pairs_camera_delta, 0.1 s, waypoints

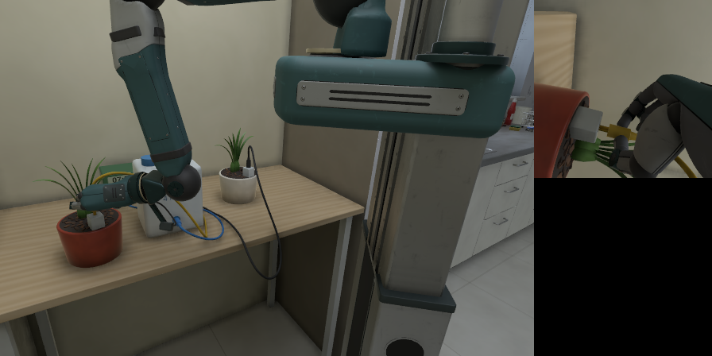R -393 58 696, -69 16 71, -72 0 -70, 3, tips 13 31 108, 19 53 109, 7 45 63. Base. Camera 466, 4 -93 -35

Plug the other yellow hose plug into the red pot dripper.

position x=+0 y=+4 z=+2 rotation rx=+0.0 ry=-0.2 rz=-0.2 grip=-3 thumb thumb_x=+3 thumb_y=+10 thumb_z=-6 index index_x=+6 index_y=-24 index_z=-26 middle middle_x=+0 middle_y=+0 middle_z=+0 | base forward=+0 left=+0 turn_left=+0.0
